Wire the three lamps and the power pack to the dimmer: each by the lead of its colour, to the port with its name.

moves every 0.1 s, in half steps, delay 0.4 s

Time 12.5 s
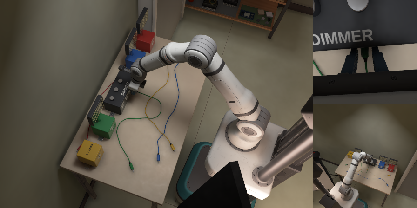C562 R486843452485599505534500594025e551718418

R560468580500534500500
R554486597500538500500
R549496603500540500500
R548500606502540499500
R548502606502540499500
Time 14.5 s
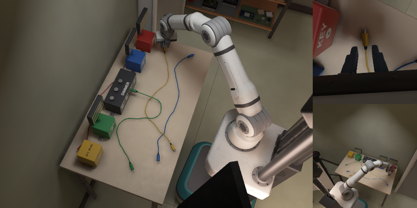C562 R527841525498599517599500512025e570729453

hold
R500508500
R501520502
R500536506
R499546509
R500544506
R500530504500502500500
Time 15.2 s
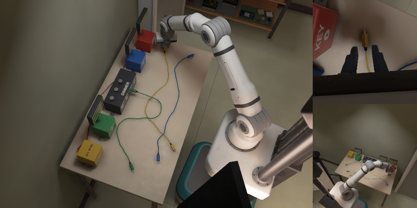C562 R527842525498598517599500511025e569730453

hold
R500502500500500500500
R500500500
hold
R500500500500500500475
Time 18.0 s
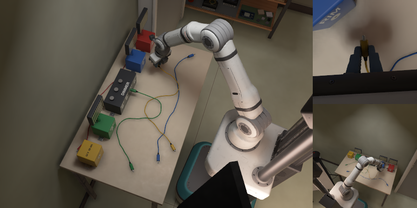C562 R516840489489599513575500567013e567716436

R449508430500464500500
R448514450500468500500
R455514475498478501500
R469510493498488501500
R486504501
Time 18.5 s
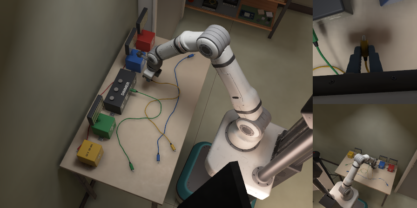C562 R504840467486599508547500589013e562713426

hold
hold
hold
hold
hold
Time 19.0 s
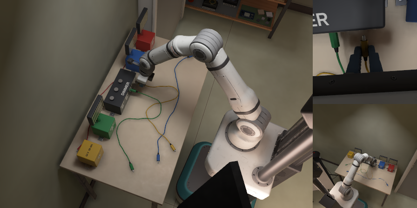C562 R496842462485599505534500594013e556716424

R496500501
R493498505
R490498506
R489500504
R488500503
R488500503
R489498504
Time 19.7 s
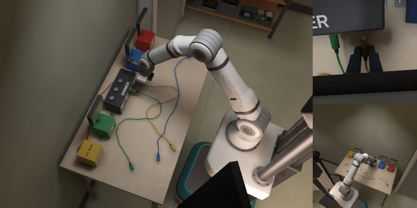C562 R495842462485599505534500594013e556717424

R489500504
R485500506
R481500507
R478500509
R476500510
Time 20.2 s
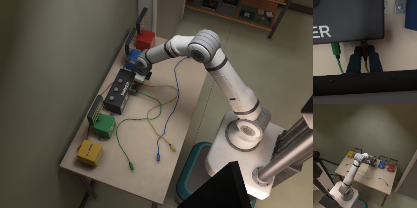C562 R493842463485599505534500594013e554718425

R472500511
hold
R478502509
R483502507
R489502504
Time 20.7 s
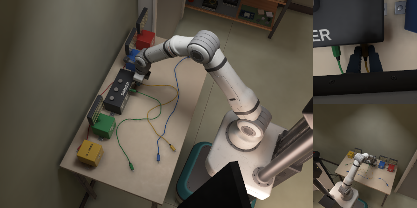C562 R492842464487599504534501594013e553719425

R494500502
R498500501
hold
hold
R480500508
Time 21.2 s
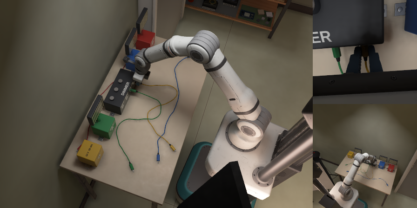C562 R492842464487599504534500594013e553719425

R468500511
R480500508
R496500501
R502500499
hold
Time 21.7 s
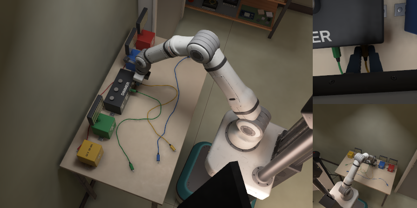C562 R492842464486599505534500594013e553719425

hold
R502498499500500500512
hold
hold
hold
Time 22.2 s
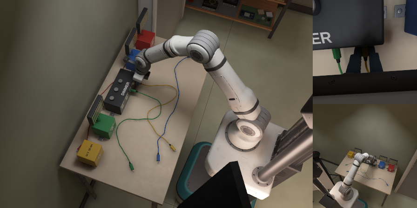C562 R491842464485599505534500594013e554719425

hold
R500500500
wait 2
R504494499
R507486495
R515474488500494500500
R520466479500488500500
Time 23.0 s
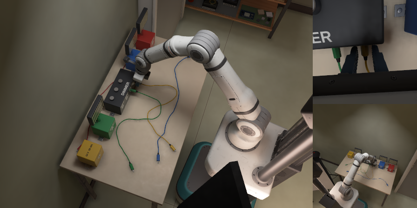C562 R491842464485599505534500594025e554719425

R520464464500478500500
R518464452500468500500
R511472442500462500500
R506480435500460500500
R501488431500460500500
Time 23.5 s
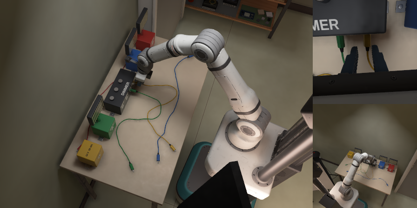C562 R494837461484599505529500596025e557715423

R496494431500460500500
R493498434498462501500
R493500434497462499500
R492500432499462498500
R492500430500460500500
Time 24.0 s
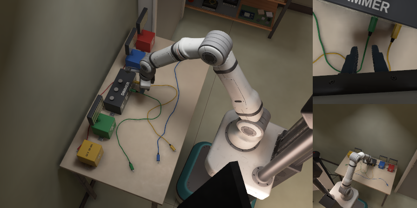C562 R496831445483599500495499600025e562708415

R492500432498460501500
R492500432498460501500
R492500432500462500500
R492500432500462500500
R492500432498460501500
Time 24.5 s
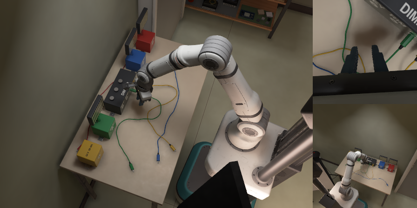C562 R494831429485599495465500594025e561706408

R493502434498460501500
R492502432500462500500
R492500432500462500500
R492500432498460501500
R493500434498460501500
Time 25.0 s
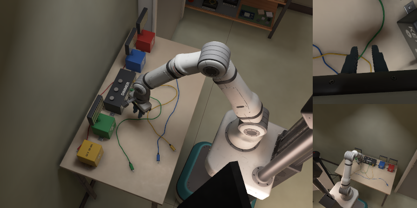C562 R492832410488599488432500573025e559705401

R492500432500462500500
R492500432500462500500
R492502432500460500500
R493502434497460499500
R492500432497462499500
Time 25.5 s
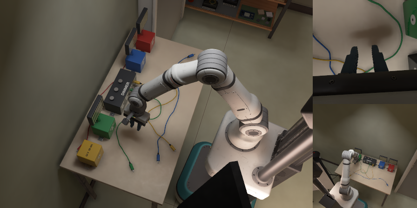C562 R490832393492599485411500546025e556706393

R492500432498462501500
R492504432500460500500
R493508434500460500500
R494514436500462500500
R493520438498462501500
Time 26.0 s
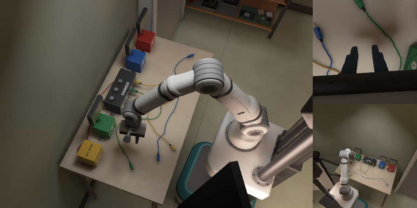C562 R488832376498599483401500513025e553708386

R495530450498462501500
R494534464498464501500
R499530481500470500500
R499520492500480500500
R501510497500490500500
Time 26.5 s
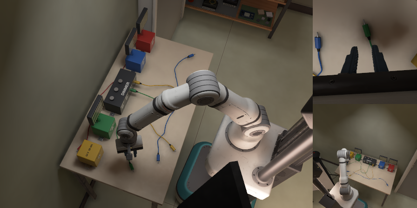C562 R486836359504599483403500478025e549712377

hold
hold
R500508500
R500520500
R501540497
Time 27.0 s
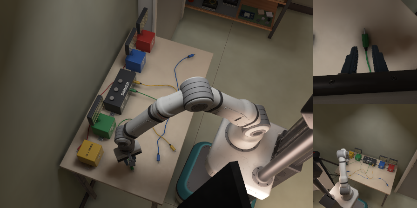C562 R485841355507599484409500459025e544717374

R502550495
R504544494
R502530495
R501514497
hold
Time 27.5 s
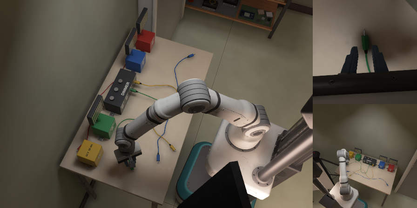C562 R485845355507599484409500459025e542719373

hold
hold
hold
R500500500500500500475
hold
hold
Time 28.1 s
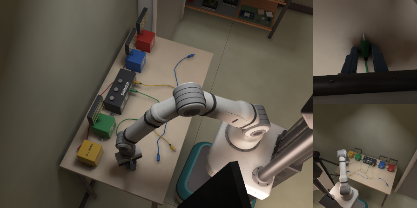C562 R486852354507599484409500459025e539723372

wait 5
R502496499
R500492500500502500500
R501486502500506500500
R500482504500514500500
R500476506500526500500
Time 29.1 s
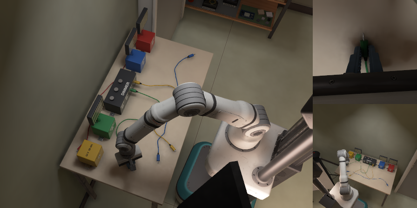C562 R486852354507599484409500459013e539723372

R498474507500534500500
R498474512500540500500
R497476514500542500500
R497478519500542500500
R495480521500540500500
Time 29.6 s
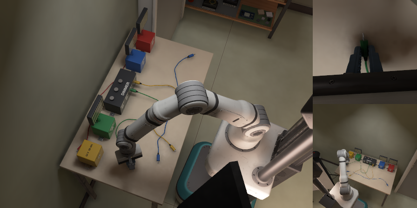C562 R486850355506599484406500466013e541720373

R495484526500540500500
R495486526500540500500
R495490526502542499500
R493492526502542499500
R494492528501540502500
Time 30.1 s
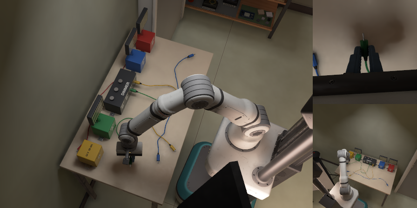C562 R485843359499598483400500504013e545715376

R496494527501540502500
R497494529500542500500
R494498528500542500500
R494498528500540500500
R496498527502540499500
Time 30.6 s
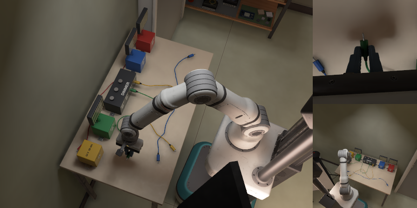C562 R483840366493599484408500540013e548713379

R495498530502540499500
R495500530500542500500
R494500528500542500500
R493500526500542500500
R491500527501540502500
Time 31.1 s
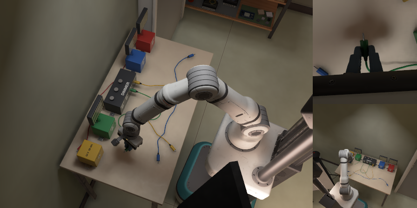C562 R482840372488598487426500567013e549712382

R492500529501540502500
R492500529502540499500
R491500527502542499500
R489502526500542500500
R489502526500542500500
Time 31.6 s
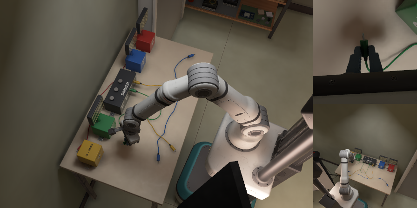C562 R481840380484599493459500591013e549711384

R487504527500540500500
R486504525500540500500
R484506524500542500500
R483506522501540502500
R481506516501534502500
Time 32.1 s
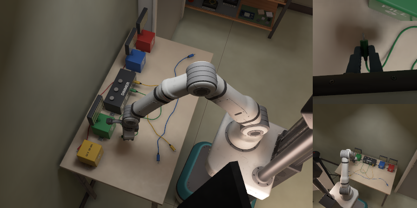C562 R478840387483599498491500600013e548712386

R484506513500526500500
R488504507500514500500
R493502505
R496500501
hold
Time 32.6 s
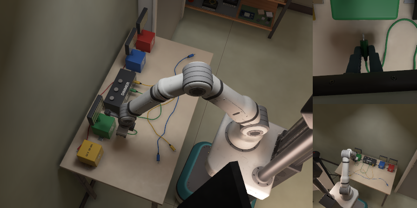C562 R474841393483598504526500597013e545715387

hold
hold
hold
R496500501
R492500501
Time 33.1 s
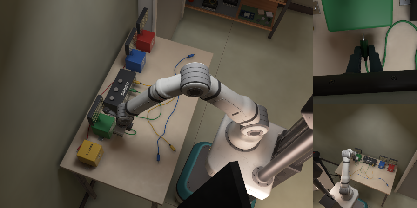C562 R472842394484598506534500594013e544717388

R490500502
R491500504
R489500504
R489498504
R489498504
R487500505
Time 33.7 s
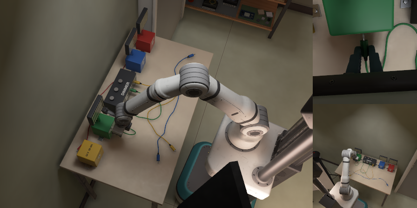C562 R471842394484599506534500594013e543717388

R485500506
R481500507501502502500
R481500507
R480500508
R474500510
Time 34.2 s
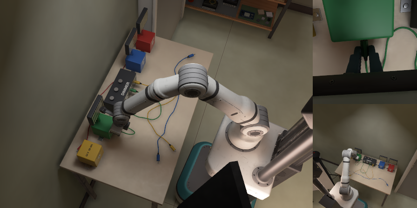C562 R469842395485599505534500594013e542719388

R472500511
hold
R484502509502500506500
R491500506
R495500504
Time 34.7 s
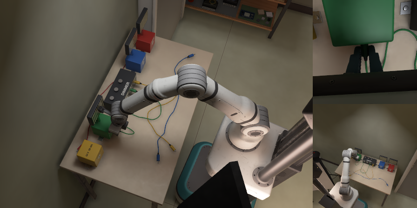C562 R467842396486599505535500594013e540720389

R501500502
R503500501
hold
hold
R503500501500500500512
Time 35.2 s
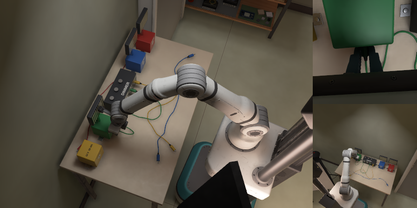C562 R467842396485599506534500594013e541720388

hold
hold
hold
hold
hold
hold
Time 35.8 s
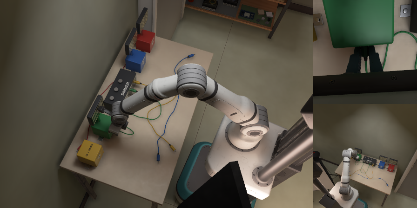C562 R467842396484599506534500594018e541719388

hold
R506490498
R514480499500502500500
R529466503500508500500
R545456515500518500500
R559456535500528500500
R566464553500536500500
R565478567500540500500
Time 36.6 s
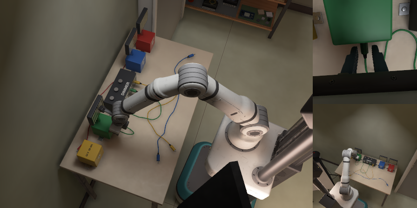C562 R468841396484599506535500594025e543718388

R561490577502542499500
R560496580501542497500
R558498582499540498500
R558500582500540500500
R558500582502542499500
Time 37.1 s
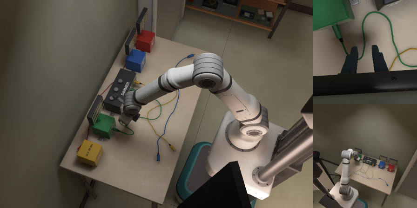C562 R481832404485598509554500584025e554708392

R558500580502542499500
R558500580500542500500
R558500582500540500500
R560502581502540499500
R558502582502540499500
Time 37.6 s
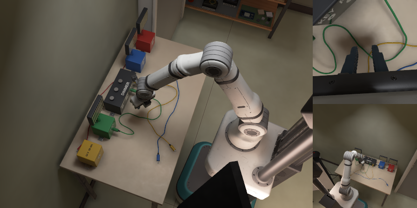C562 R498831426490599514583500556025e561704400

R558500580502542499500
R558500580500542500500
R558500580500542500500
R560500581499540498500
R558500582501540497500
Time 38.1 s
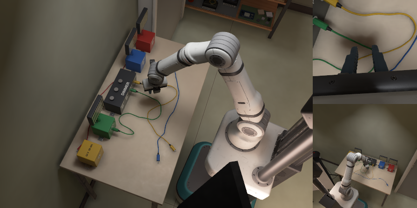C562 R511832445495599516596500526025e567703410

R558500580502540499500
R558502580502542499500
R558500582502542499500
R558502582502540499500
R558500580502540499500
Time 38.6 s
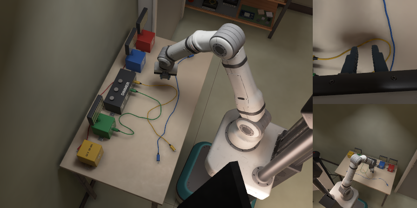C562 R528832468503599516599500486025e572704420

R558500580500540500500
R558502580500542500500
R558502582502542499500
R558508580502540499500
R556514577502540499500
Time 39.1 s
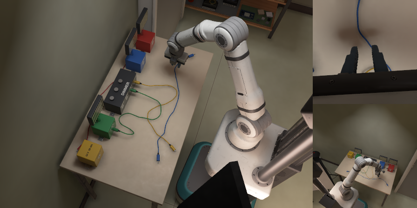C562 R543832489508599515588500452025e577707431

R550528566500540500500
R538538552500538500500
R520536529502530499500
R509528512502522499500
R503514501
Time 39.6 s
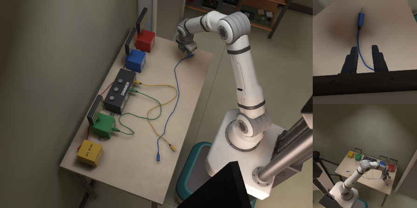C562 R558834509513599511564500423025e582713444

hold
hold
hold
hold
R501504502
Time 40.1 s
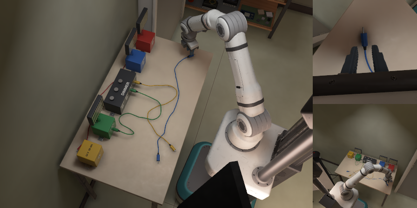C562 R563841516515599507544500410025e583720452

R501512502
R503524503
R504534505
R506540504
R506540504
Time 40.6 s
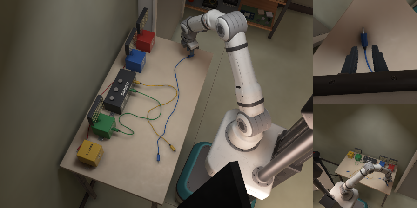C562 R563841516515599508545500410025e583720452

R505530502
R503518501
hold
R500502500
hold
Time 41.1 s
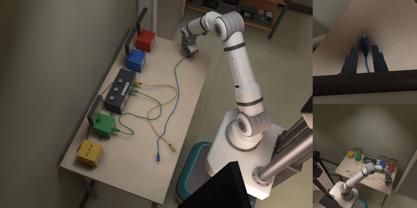C562 R564849517515599508545500410025e582725456

hold
R500500500500500500475
hold
hold
hold
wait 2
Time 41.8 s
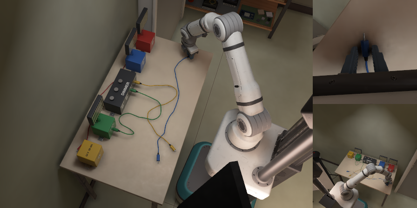C562 R565852518515599508545500410025e581726457

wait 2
R500496500
R499490498500498500500
R499480498500492500500
R497474497500482500500
R490468496500472500500
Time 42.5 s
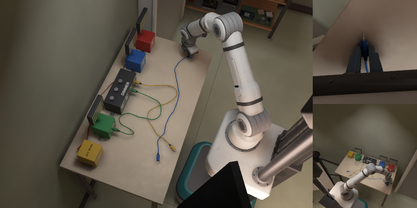C562 R565853518515599508545500410013e581727457

R484468491500464500500
R478470487500462500500
R475474486500460500500
R470478484498460501500
R469482482498460501500
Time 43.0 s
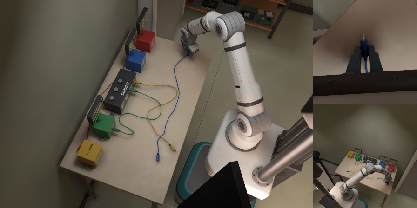C562 R563847517514598510557500418013e582723454

R467488481500460500500
R467490481500460500500
R465494482500460500500
R467496481500460500500
R464498480500460500500
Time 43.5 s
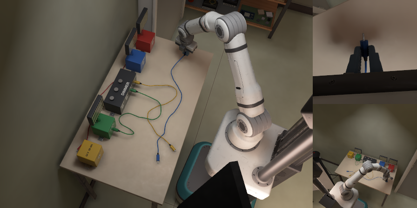C562 R556841513510599514582500443013e581718448

R464498480498460501500
R465498482498460501500
R467498481500460500500
R466498479500460500500
R464498480500460500500
